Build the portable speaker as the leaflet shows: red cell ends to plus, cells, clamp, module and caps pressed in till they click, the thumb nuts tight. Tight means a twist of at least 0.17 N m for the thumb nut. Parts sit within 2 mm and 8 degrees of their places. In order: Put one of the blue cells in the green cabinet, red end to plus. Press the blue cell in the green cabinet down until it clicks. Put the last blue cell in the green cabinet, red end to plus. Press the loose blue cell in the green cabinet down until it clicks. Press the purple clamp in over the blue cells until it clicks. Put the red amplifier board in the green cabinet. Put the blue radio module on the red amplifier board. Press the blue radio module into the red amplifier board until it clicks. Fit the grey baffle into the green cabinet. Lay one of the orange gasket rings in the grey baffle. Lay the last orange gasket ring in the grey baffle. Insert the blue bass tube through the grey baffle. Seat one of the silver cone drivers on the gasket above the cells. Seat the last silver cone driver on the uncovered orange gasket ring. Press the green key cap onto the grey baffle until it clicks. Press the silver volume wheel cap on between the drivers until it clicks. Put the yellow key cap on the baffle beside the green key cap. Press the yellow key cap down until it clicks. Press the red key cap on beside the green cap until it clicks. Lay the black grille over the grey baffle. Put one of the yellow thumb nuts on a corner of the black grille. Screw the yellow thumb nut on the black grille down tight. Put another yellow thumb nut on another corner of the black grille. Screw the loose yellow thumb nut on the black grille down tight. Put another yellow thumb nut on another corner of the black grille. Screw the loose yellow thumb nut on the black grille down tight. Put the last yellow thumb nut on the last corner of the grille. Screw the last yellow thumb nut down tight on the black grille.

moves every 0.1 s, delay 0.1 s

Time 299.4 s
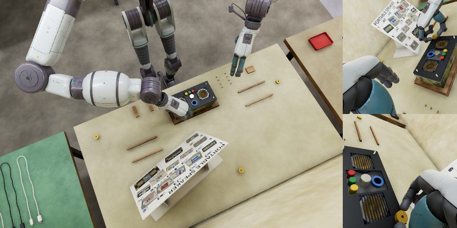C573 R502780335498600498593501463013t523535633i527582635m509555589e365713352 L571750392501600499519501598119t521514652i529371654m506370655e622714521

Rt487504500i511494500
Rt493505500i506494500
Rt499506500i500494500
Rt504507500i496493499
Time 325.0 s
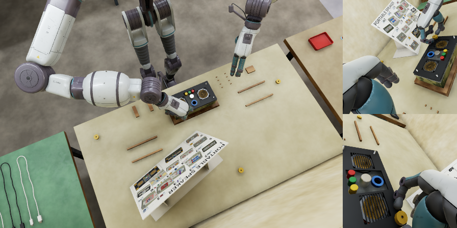C573 R502780335498600498593501463006t508539633i541576636m509555589e365713352 L571750392501600499519501598119t521514652i529371654m506370655e622714521

Rt506507499i496493498
Rt505504500i497496499
Rt505502499
Rt506502499i496498499
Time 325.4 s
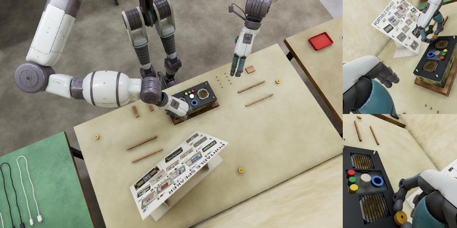C573 R502780335498600498593501463001t511543633i538572636m509555589e365713352 L571750392501600499519501598119t521514652i529371654m506370655e622714521

Rt507501498i495499498
Rt508501499i494499498
Rt509501498i494499498
Rt509502498i494498498
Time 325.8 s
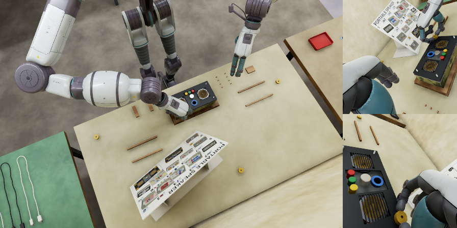C573 R502780335498600498593501463006t517539633i532576636m509555589e365713352 L571750392501600499519500598119t521514652i529371654m506370655e622714521

Rt508503498i495497498
Rt506504499
Rt503498500i498502500
Rt502497500i500505500
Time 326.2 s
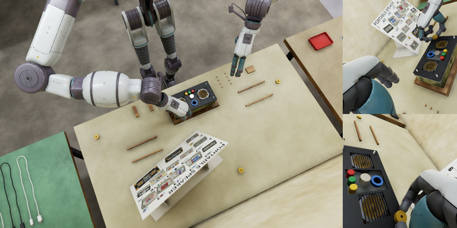C573 R502780335498600498593501463009t523537633i526578635m509555589e365713352 L570750392501600499519500598119t521514652i529371654m506370655e622714521

Rt501497500i501505500
Rt496499500i506502500
Rt489501500i510498500
Rt486504500i512495500
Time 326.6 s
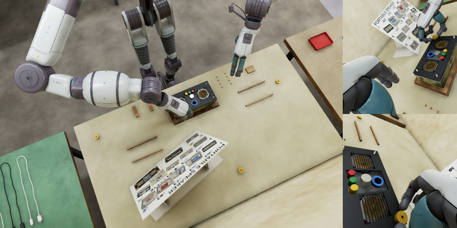C573 R502780335498600498593501463014t521534633i530582636m509555589e365713352 L571750392501600499519501598119t521514652i529371654m506370655e622714521

Rt489505500i509494500
Rt496506500i504494500
Rt502507499i499493499
Rt505507499i496493498
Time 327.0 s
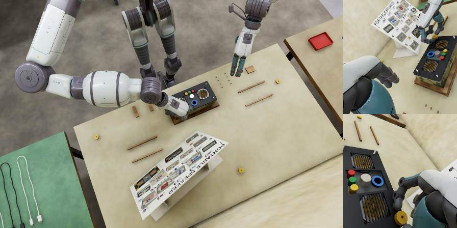C573 R502780335498600498593501463004t509540633i541574636m509555589e365713352 L571750392501600499519501598119t521514652i529371654m506370655e622714521

Rt505504499
Ri496497499
Rt505502499i496498499
Rt506501499i495499499
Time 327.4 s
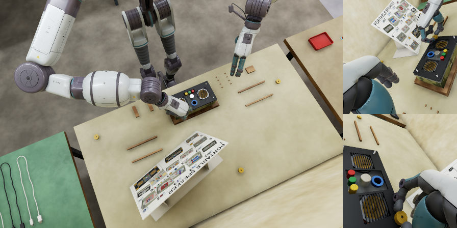C573 R502780335498600498593501463001t512542633i538572636m509555589e365713352 L571750392501600499519501598119t521514652i529371654m506370655e622714521

Rt508501499i495499498
Rt509501498i495499498
Rt509502498i495498498
Rt508503498i495497498
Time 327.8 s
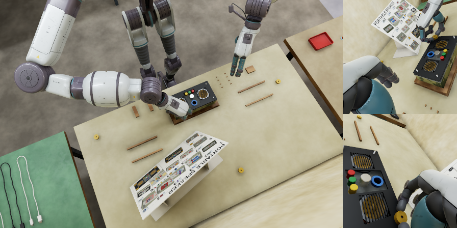C573 R502780335498600498593501463007t519538633i531576636m509555589e365713352 L570750392501600499519500598119t521514652i529371654m506370655e622714521

Rt507504499i496497499
Rt503499500i497501500
Rt502498500i499504500
Rt501497499i500505499
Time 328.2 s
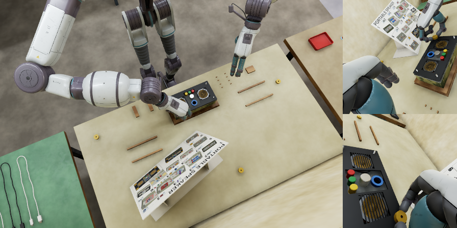C573 R502780335498600498593501463010t523536633i526578636m509555589e365713352 L570750392501600499519500598119t521514652i529371654m506370655e622714521

Rt498498500i503503500
Rt492500500i508500500
Rt487503500i512496500
Rt487505500i512494500
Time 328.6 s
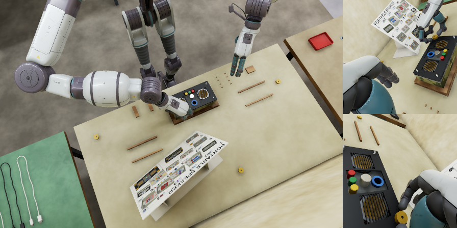C573 R502780335498600498593501463012t516535633i535580636m509555589e365713352 L571750392501600499519501598119t521514652i529371654m506370655e622714521

Rt493505500i507494500
Rt499506499i500494499
Rt504507499i496493498
Rt505507499i496494498
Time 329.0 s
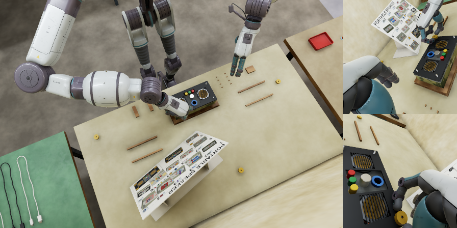C573 R502780335498600498593501463001t510542632i539572635m509555589e365713352 L571750392501600499519501598119t521514652i529371654m506370655e622714521

Rt505504500i497496499
Rt505502499i497498499
Rt506501499i495498499
R500501500t507501499i494499499
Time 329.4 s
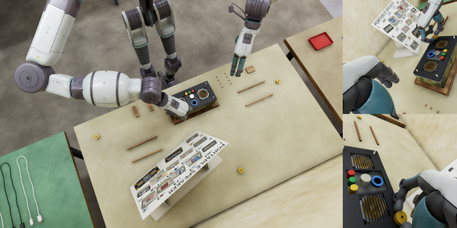C573 R502780335498600498593501463002t512541633i537573636m509555589e365713352 L571750392501600499519501598119t521514652i529371654m506370655e622714521

Rt508501499i494499498
Rt509502498i495498498
Rt509503498i495498498
Rt508503498i496497498
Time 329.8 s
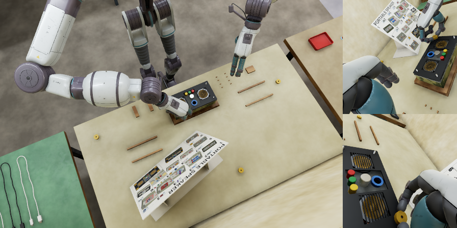C573 R502780335498600498593501463007t519538633i530576636m509555589e365713352 L571750392501600499519500598119t521514652i529371654m506370655e622714521

hold
Rt503502499i499498499
Rt501499500i499502500
Rt501497500i500505500
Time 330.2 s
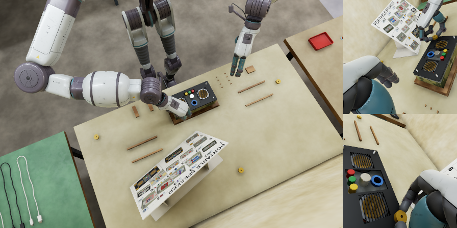C573 R502780335498600498593501463009t523537633i526578635m509555589e365713352 L570750392501600499519500598119t521514652i529371654m506370655e622714521

hold
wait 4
Rt500499500i499501500m500500502
Rm500499504
Ri499501500
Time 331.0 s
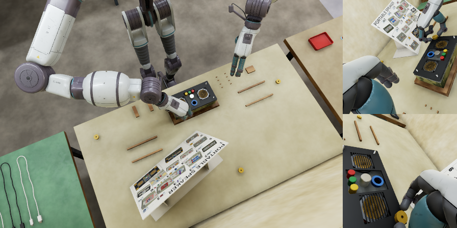C573 R502780335498600498593501463014t524534633i526582635m509555590e365713352 L571750392501600499519501598119t521514652i529371654m506370655e622714521

hold
Rt500503501i500496500
Rt500504501i501495500
Rt500504500i501495500
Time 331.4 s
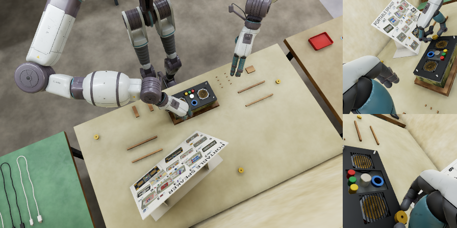C573 R502780335498600498593501463011t524535633i526580635m509554593e365713352 L571750392501600499519501598119t521514652i529371654m506370655e622714521

Rt500498500i501495500
Ri500499500
Rt500500499i500498499m500500499
Rt500503499i500497498m500499496
hold
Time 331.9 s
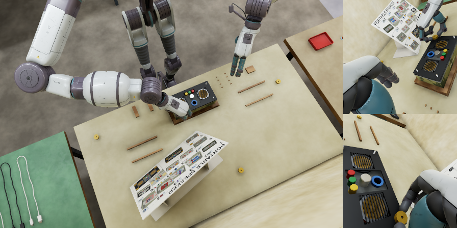C573 R502780335498600498593501463010t524535633i526577635m509554592e365713352 L571750392501600499519500598119t521514652i529371654m506370655e622714521

Rt500503499i500496499m500500496
Rt500503499m500500496
Ri501496499m500500496
Rm500500496
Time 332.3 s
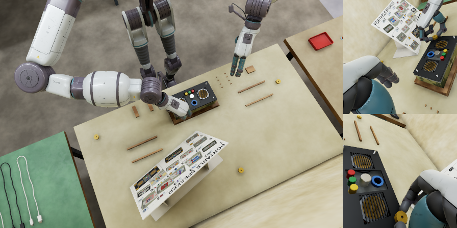C573 R502780335498600498593501463008t524536633i526577635m509553586e365713352 L571750392501600499519501598119t521514652i529371654m506370655e622714521

Rm500500496
hold
Rm500501498
hold
hold
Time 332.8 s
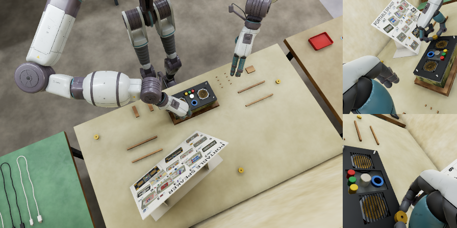C573 R502780335498600498593501463009t524536633i527577635m509554582e365713352 L571750392501600499519501598119t521514652i529371654m506370655e622714521

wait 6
Ri500499499m500500502
Rt500498500i500504500m500500503
Rt499497500i502504500m500500504
Rt494498500i507502500m500500503
Rt488501500i511498500m500500503
Rt486504500i512495500
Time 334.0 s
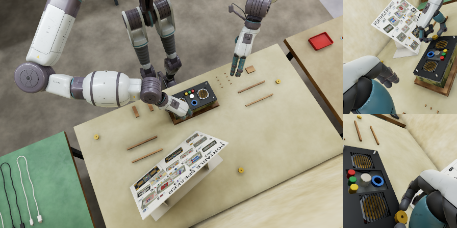C573 R502780335498600498593501463013t520534633i532580636m509554586e365713352 L571750392501600499519501598119t521514652i529371654m506370655e622714521

Rt490505500i507494500m500500502
Rt497506500i502494500
Rt503507499i498493499m500500502
Rt505507499i496493498
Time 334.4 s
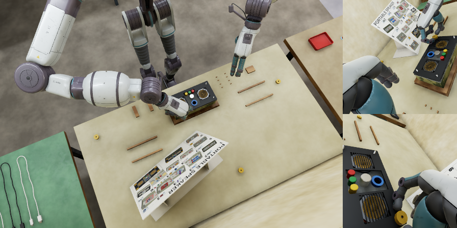C573 R502780335498600498593501463005t508539633i541574636m509554588e365713352 L571750392501600499519501598119t521514652i529371654m506370655e622714521

Rt505504499i497496498
Ri496497498
Rt505502499i495498498
Rt507501499i495499498m500500501
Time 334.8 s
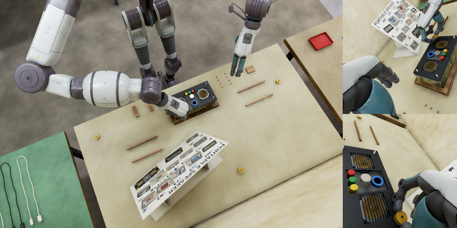C573 R502780335498600498593501463000t511542633i539571635m509554589e365713352 L571750392501600499519501598119t521514652i529371654m506370655e622714521

Rt508500499i494499498
Rt510501499i494498498
Rt510502498i494497498
Rt509503498i495497498
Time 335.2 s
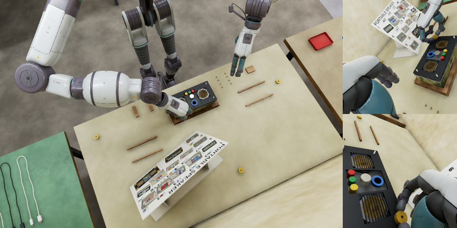C573 R502780335498600498593501463006t517538633i532575636m509554590e365713352 L571750392501600499519501598119t521514652i529371654m506370655e622714521

Rt508503498
Rt505502499i499496499
Rt504500499i500500499
Rt502497500i499504500
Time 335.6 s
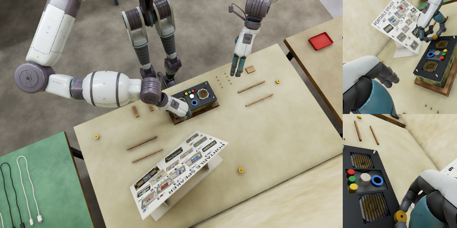C573 R502780335498600498593501463008t524537633i527577636m509554590e365713352 L570750392501600499519500598119t521514652i529371654m506370655e622714521

Ri499504500
hold
Rt499499500i500501500
Ri501501500
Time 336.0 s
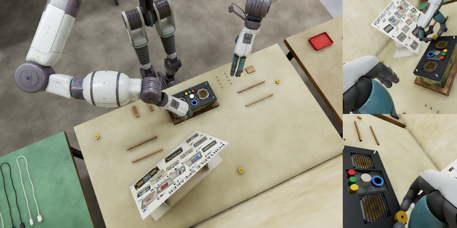C573 R502780335498600498593501463013t525534633i526581636m509554590e365713352 L571750392501600499519501598119t521514652i529371654m506370655e622714521

Rt499500500i500499500
Ri499501500m500500501
Rt500499501i499502500m500500502
Ri500503500m500500502
Rt500502500i501497500
Rt500505500i501495500m500500501
Ri500495500
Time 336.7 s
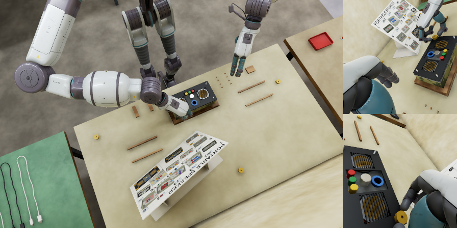C573 R502780335498600498593501463011t525535633i526579636m509554593e365713352 L571750392501600499519501598119t521514652i529371654m506370655e622714521

Rt499501500i500495500
Rt500499499i500499499
Rt501507497i502492496m500500498
Rt502516493i503485492m500499496
Rt502520491i504481490
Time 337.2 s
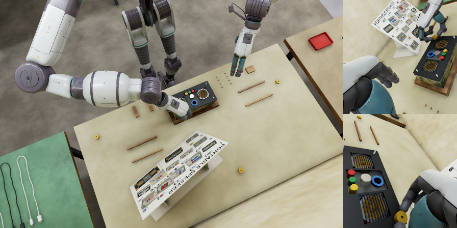C573 R502780335498600498593501463008t525537633i527576635m509554592e365713352 L571750392501600499519500598119t521514652i529371654m506370655e622714521

Rm500500496
Rt502520491i502481490m500500496
R500499501500501499500m500500496
R500499500501508498500i501481490m500500496
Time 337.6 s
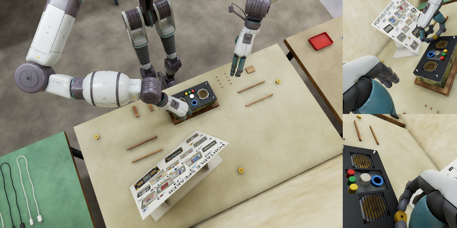C573 R502780335498600498593501463006t523538632i527576635m509554586e365713352 L571750392501600499519500598119t521514652i529371654m506370655e622714521

R499499499501515497500m500500496
R499499500501518498500
R499499500500519499500t505519491m500500497
R500499500499519500500
